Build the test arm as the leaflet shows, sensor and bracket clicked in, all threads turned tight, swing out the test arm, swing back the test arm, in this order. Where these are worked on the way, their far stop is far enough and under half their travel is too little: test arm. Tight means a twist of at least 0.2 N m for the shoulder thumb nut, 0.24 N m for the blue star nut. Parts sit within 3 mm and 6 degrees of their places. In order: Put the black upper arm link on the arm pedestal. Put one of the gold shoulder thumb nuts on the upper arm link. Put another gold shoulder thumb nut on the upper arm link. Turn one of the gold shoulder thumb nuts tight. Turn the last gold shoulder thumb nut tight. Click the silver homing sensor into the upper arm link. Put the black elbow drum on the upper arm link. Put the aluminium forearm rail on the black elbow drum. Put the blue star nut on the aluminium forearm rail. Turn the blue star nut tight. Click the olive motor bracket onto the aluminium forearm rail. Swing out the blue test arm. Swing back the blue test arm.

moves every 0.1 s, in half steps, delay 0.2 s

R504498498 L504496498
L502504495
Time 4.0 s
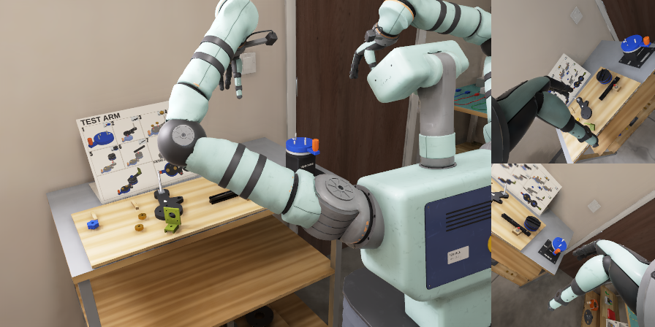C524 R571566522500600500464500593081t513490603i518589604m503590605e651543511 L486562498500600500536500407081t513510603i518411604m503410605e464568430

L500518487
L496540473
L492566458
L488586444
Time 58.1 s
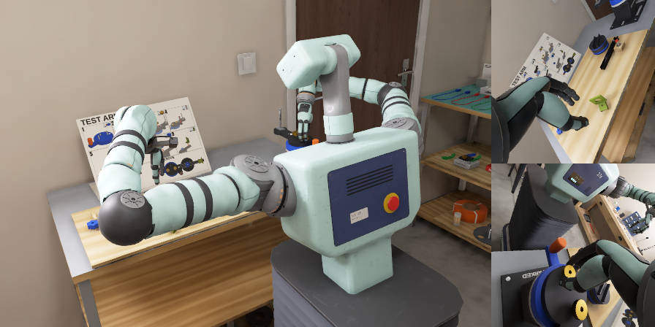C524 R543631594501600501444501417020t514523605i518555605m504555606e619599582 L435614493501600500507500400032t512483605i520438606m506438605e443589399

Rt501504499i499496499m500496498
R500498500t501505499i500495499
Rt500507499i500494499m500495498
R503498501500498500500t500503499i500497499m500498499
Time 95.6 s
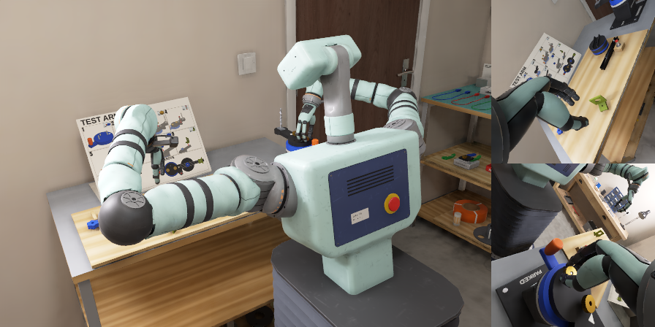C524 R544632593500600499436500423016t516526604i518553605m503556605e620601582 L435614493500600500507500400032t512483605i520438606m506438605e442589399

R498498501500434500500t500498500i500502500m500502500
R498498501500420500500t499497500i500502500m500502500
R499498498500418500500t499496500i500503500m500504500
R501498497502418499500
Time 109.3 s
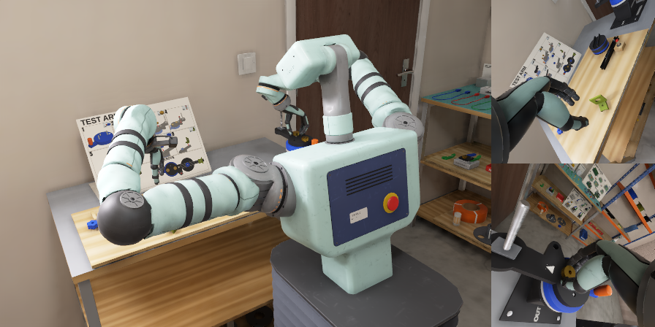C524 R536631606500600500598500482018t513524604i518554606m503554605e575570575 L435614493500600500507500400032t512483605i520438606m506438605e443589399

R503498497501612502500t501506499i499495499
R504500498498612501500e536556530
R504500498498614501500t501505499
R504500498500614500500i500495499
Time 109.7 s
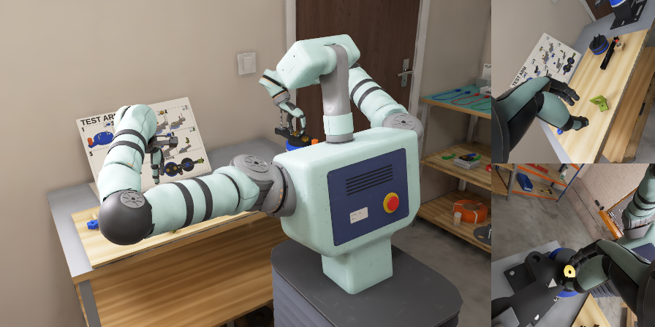C524 R536631606500600501559501419019t513523604i518555606m504554605e578579580 L435614493500600500507500400032t512483605i520438606m506438605e443589399

R504500498501614502500t500504499i500496499m499500500
R504500498501616502500t500503499i500497499
R504498498501616502500
R502498499502616504500
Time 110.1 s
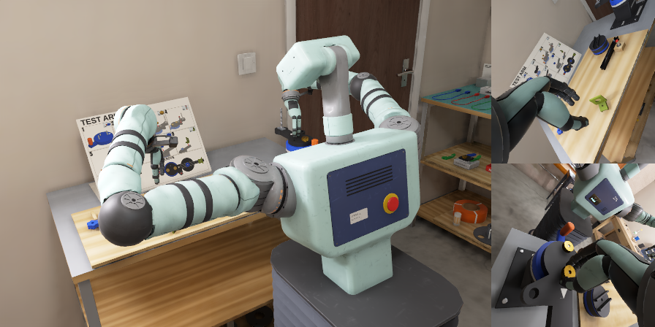C524 R536632606501600501465501406019t512523604i518555606m503554605e598591585 L435614493501600500507500400032t512483605i520438606m506438605e443590399

R502498499502616504500t502506499i499495499m501498500
R502498499502616504500t502510498i499492498m501497499
R502498499502616505500t502510497i499491497
R502498499502606505500t501508498i499492498
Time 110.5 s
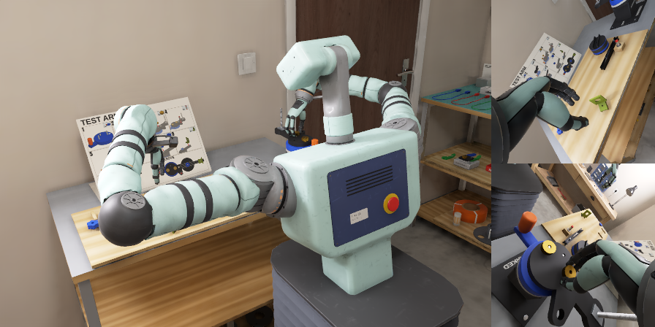C524 R537632606502600500405502467019t513524604i518555606m503555605e620596581 L435614493501600500507500400032t512483605i520438606m506438605e443589399

R501496497501566506500t501506499i499494498
R499496498502522504500
Rt501506499m500498499
hold
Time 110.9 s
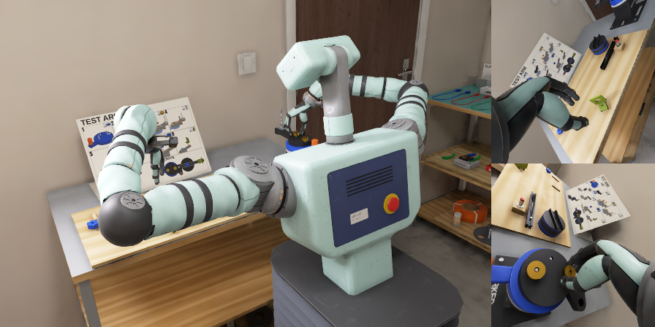C524 R536632606500600500402500519019t513524604i518555605m504555605e628594578 L435614493501600500507500400032t512483605i520438606m506438605e442589399

Rt500505499i500496499m500499500
R504498498500496500500t500502500i500499500
R502498499500486500500t500499500i500501500m500501500
R502498499500450500500t500498500i500501500m500501500
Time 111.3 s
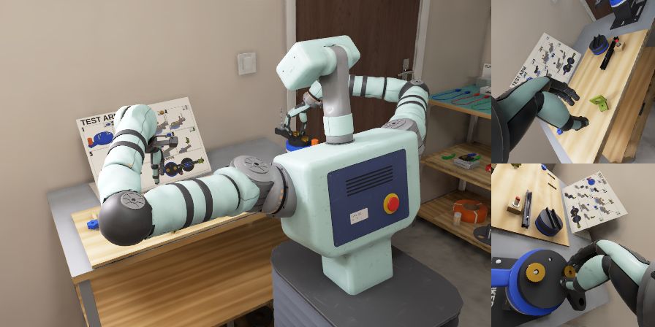C524 R536632606500600500401500516020t513523605i518556606m503555605e628594578 L435614493500600500507500400032t512483605i520438606m506438605e443589399

R504498498502412499500t500498500i500502500m500502500
R502498499502396499500t500497500i500502500m500503500
R502498499500394500500t500497500i500503500m500504500
R501496497500394500500t500497500i500503500
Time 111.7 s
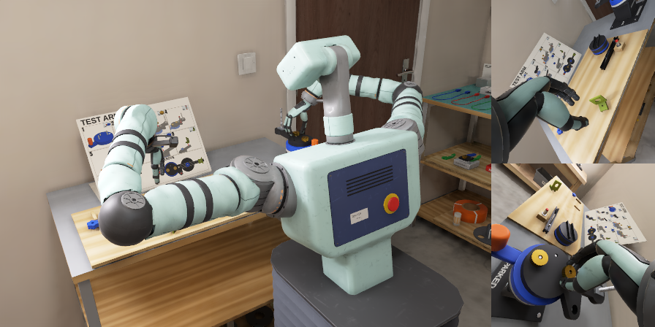C524 R537632606500600501412500453025t513520605i518558606m503557605e620596581 L435614493500600500507500400032t512483605i520438606m506438605e443589399

R501496497501392497500
R501496497501392497500
R499496498501394497500
R499496498504394498500
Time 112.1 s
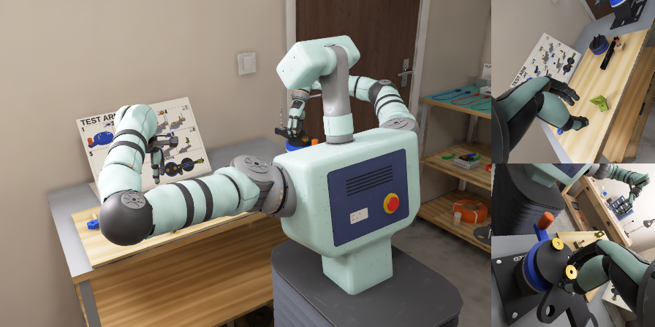C524 R537632606499600500464500407030t513518605i518561606m503560605e600592585 L435614493500600500507500400032t512483605i520438606m506438605e443589399

R501496497504394498500
R503496497503394497500
R504496498503392497500
R504496500504392498500
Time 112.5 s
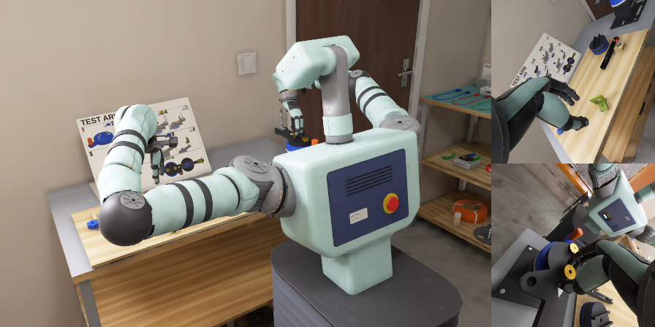C524 R536632606499600500542500409030t513518605i518561606m503560605e580582581 L435614493500600500507500400032t512483605i520438606m506438605e443589399

R504496500504392498500
R504496500503392497500
R504496500503394497500
R504496500504394498500
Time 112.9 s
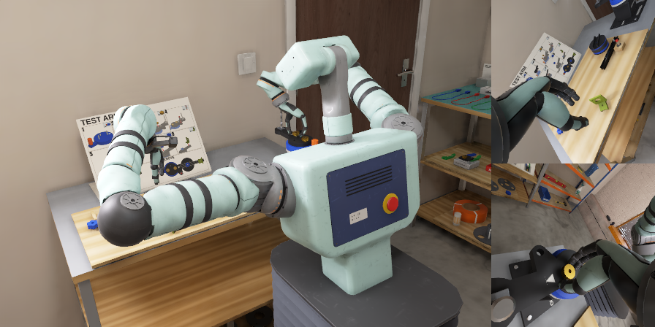C524 R536632606499600500595501469030t513518605i518561606m503560605e574572576 L435614493501600500507500400032t512483605i520438606m506438605e443589399

R504496500502394499500
R504496498500394500500e554480502
R502498499500394500500
R502498499501396502500
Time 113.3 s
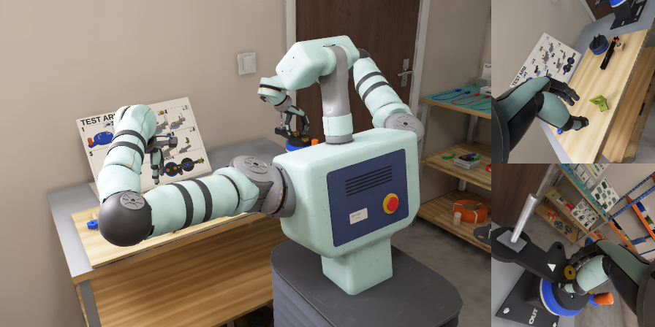C524 R536631606500600500582500557030t513518605i518561606m503560605e584565574 L435614493501600500507500400032t512483605i520438606m506438605e443589399

R504498498501396502500
R502496499500394500500
R502496499500396500500
R504498500498396501500
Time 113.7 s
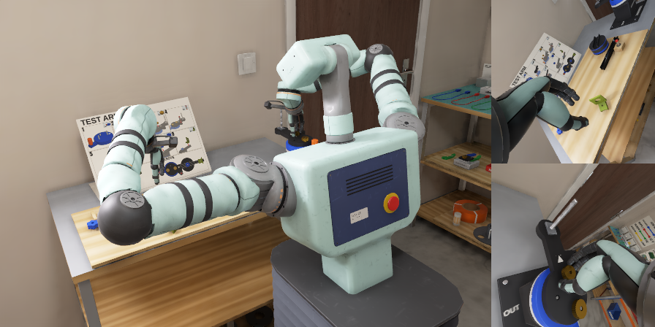C524 R536632606501600501516499599030t513518605i518561606m503560605e601564574 L435614493501600500507500400032t512483605i520438606m506438605e443589399

R504498500498396501500
R506498499499396503500
R504498500499402503500
R503496503499440503500
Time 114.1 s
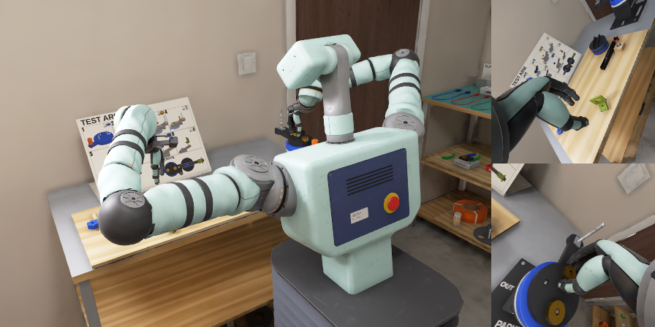C524 R536632606501600501448500585030t513518605i518561606m503560605e620570573 L435614493501600500507500400032t512483605i520438606m506438605e443589399

hold
hold
hold
R504498498500500500500t500504500i500496500m500497500
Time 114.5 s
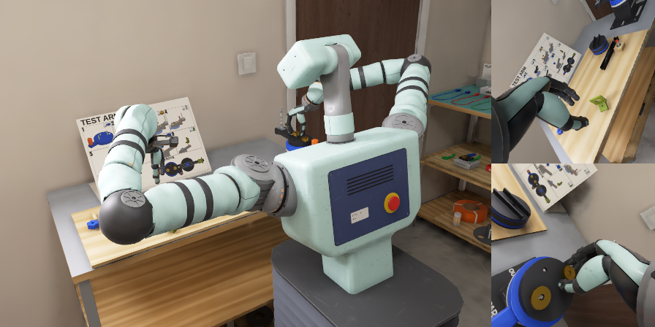C524 R536631606500600501427499569030t513518605i518561606m503560605e625573572 L435614493501600500507500400032t512483605i520438606m506438605e443589399

Rt500503500i500497500m500499500
Rt500508499i499495499m500497499
Rt500504500i500496500m500496500
Rt500505499i500496499m500498499
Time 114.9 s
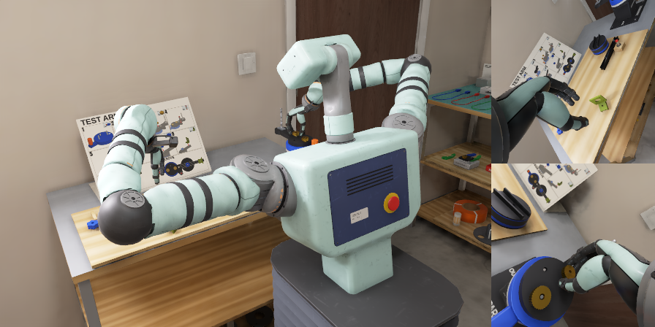C524 R536631606500600501427499568022t513523604i518557605m503558605e625573572 L435614493500600500507500400032t512483605i520438606m506438605e443589399

Rt500508498i500493498m500498499
R502498499500508500500t501512497i499492498m500498499
R502498499500548500500t501511497
R502498499498592501500t501512497i499491498m500497500
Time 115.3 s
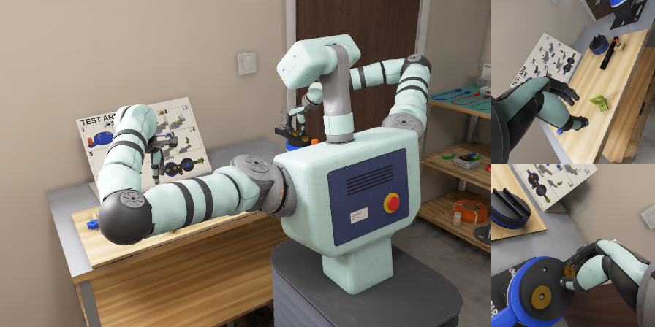C524 R536632606500600501429500570019t513524604i518555605m503555604e624573573 L435614493500600500507500400032t512483605i520438606m506438605e443589399

R500496500500612500500t501513496i499489497m500496499
R500498500502616499500e398462507
R501498502502618499500t501512496i500491497m500497499
R503496501502618499500t502511497i500492498m500498500
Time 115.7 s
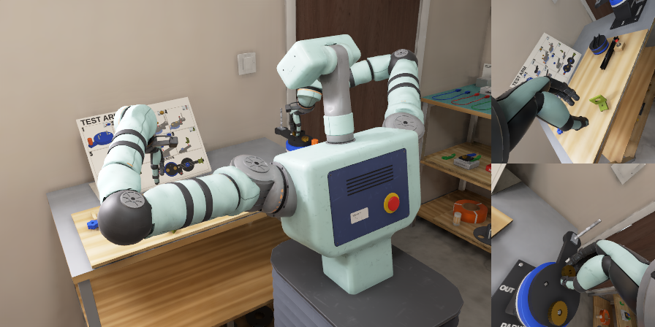C524 R536632606500600500498500600018t512524604i518555605m503554604e609566575 L435614493500600500507500400032t512483605i520438606m506438605e442589399

R502496499500616500500t502511497i500494498m500499500
R502498499500614500500
R504498498500616500500t502510497
R504498498500616500500
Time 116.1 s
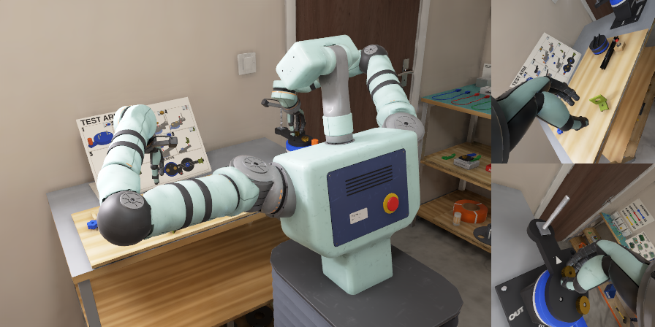C524 R536632606499600500576500565018t512524604i518554605m503554605e588564575 L435614493500600500507500400032t512483605i520438606m506438605e443589399

R504498498500616500500t503510497
R504498498500614500500t503511497i499493498
R504498498500614500500t503512497i499492498m501498499
R504498498498614501500t503513497i499491498m501497499
